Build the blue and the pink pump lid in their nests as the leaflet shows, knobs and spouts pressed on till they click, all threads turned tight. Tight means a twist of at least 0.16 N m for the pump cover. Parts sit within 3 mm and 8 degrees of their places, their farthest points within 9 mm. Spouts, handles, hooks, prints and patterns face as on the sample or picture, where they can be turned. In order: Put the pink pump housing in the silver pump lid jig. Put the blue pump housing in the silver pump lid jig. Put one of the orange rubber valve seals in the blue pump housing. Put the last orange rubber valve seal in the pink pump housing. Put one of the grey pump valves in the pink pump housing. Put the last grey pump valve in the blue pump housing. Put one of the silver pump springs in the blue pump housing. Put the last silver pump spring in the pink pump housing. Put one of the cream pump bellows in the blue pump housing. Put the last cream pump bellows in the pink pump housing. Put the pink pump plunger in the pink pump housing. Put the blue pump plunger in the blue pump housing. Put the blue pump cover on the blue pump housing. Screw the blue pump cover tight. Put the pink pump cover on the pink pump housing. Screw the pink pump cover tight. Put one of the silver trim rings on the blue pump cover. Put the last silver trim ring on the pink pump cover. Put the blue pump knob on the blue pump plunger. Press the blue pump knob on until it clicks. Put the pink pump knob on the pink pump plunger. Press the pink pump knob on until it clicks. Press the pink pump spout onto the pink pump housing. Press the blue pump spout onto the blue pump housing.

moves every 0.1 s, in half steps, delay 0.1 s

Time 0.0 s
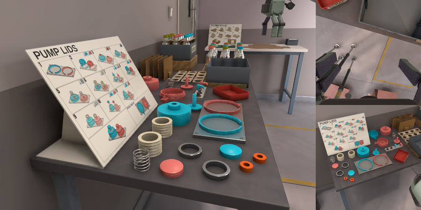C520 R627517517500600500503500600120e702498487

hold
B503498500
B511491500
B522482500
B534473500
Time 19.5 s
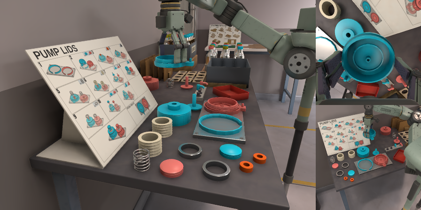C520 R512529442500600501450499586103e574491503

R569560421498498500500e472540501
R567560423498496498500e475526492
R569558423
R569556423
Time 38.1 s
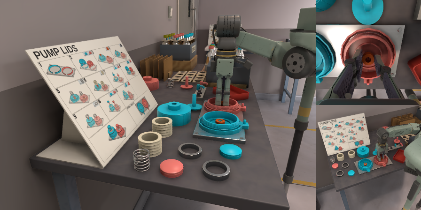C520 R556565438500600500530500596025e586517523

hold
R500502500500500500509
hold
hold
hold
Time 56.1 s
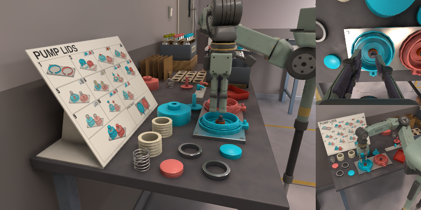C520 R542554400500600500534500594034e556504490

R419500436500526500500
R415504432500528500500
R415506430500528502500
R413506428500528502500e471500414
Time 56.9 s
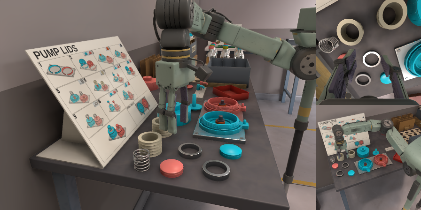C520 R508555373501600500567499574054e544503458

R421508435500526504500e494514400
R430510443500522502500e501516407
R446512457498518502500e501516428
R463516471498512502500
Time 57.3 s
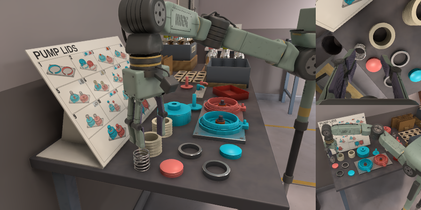C520 R493556360501600500579499561054e542507437

R481512486
R493506495500502502500
hold
hold
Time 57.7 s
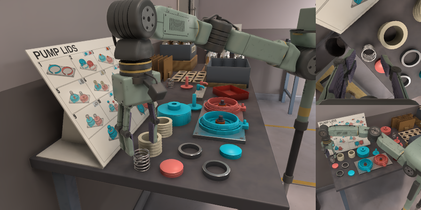C520 R490558358500600500582500558054e542509430

R500516502
R500532502
R500540500
R500534500
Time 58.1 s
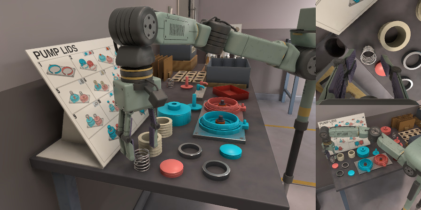C520 R490562358500600500582500558054e542510431

R500518500
hold
hold
R500500500500500500480
hold
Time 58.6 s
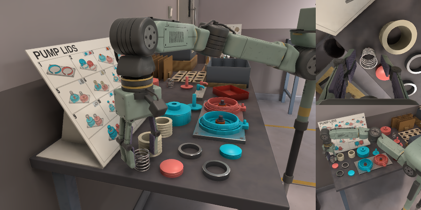C520 R490566358500600500582500558054e541513432

hold
hold
hold
hold
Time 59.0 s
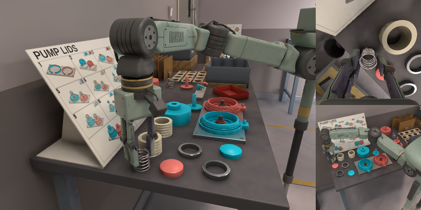C520 R490566358500600500582500558036e541513432

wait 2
R500480500
R502458500
R504440502500498500500e512466495
R509436507500496500500
R520448518500494500500
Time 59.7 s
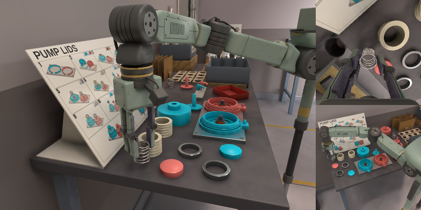C520 R490559358500600500581500558036e542509431

R533464529500490500500
R550480543500482500500
R568488554500476500500
R577496563500474498500e510480598
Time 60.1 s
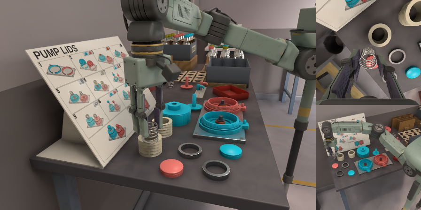C520 R497550363499600500576501565036e543503440

R581498568502474498500
R585496570502472498500
R585496570500472498500
R583496568500472498500e525492586
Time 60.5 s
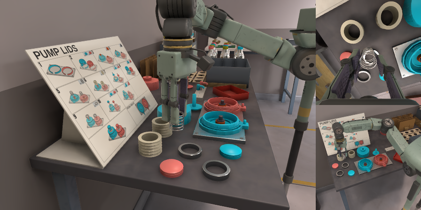C520 R513549377499600500563501578036e546500460

R583498568502472498500e528494582
R583498568502472498500e532498577
R583498568502472498500e534504577
R577498563502474498500e531508569
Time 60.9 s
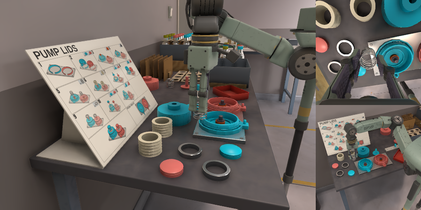C520 R530549391499600500546501589036e552499478

R566500554502478496500e526510558
R550508539500484496500
R533512527500488498500
R517510514
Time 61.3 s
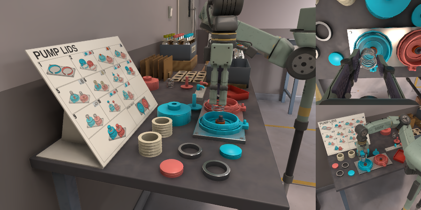C520 R544549402499600500532500595036e558500491

hold
hold
hold
R500518500
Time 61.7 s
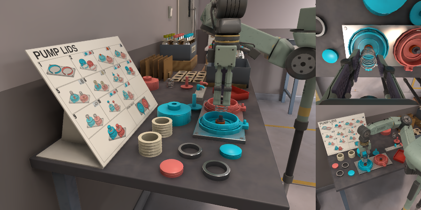C520 R546550404500600500529500596036e559502493

R500534500
R500538500
R500530500
R500526500
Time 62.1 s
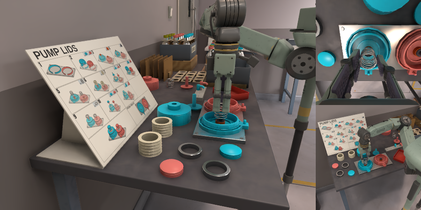C520 R546556404500600500529500596036e558504493

R500522500
R500518500
R500518500
hold
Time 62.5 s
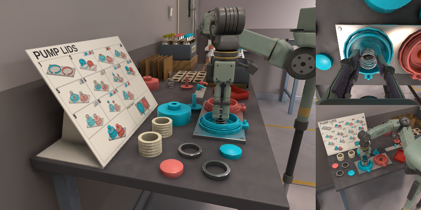C520 R546561404500600500529500596036e557506493

R500504500
hold
hold
R500500500500500500512
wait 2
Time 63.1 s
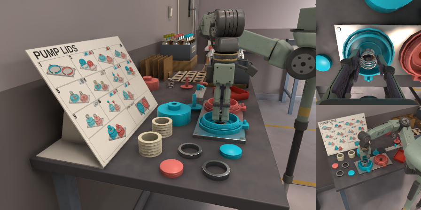C520 R546562404500600500529500596036e557507493

hold
hold
hold
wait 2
R500478502e506486499
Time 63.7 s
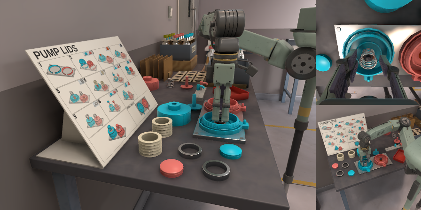C520 R546562404500600500529500596048e557507493

R498456504500500500506e510476501
R494444519e519476512
R490452539
R482472566
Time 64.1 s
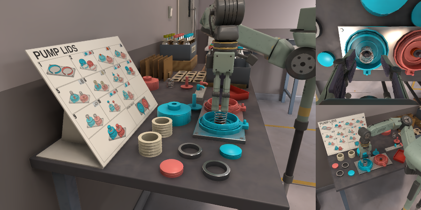C520 R545553406500600500529500596054e559503494

R476490587
R472502603
R471506609e561530570
R471506613e575510567
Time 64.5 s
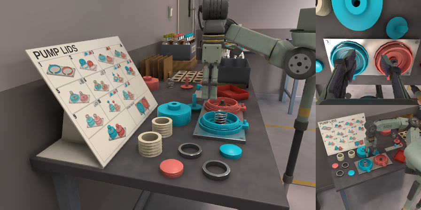C520 R540551425500600500529501596054e568507506

R471506611e580496558
R471506611e573502549
R471506609e564512542
R471506611e570492533
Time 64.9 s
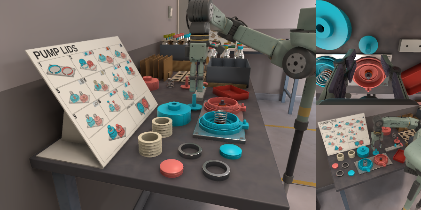C520 R534552448500600499529501596054e583510519

R473506609e563490526
R471504609e551504523
R469506612e542518522
R471506611e536514517
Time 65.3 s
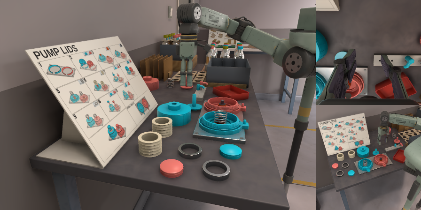C520 R528554470500600499529501596054e596510526

R471506611e537488508
R471504611e531482505
R471504609e519496504
R471506611e509510505
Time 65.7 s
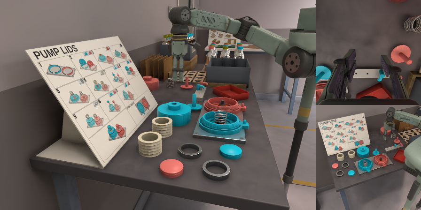C520 R522555493500600499529500596054e604510528

R471508609e502512504
R472506599e494508501
R475508591
R480512566
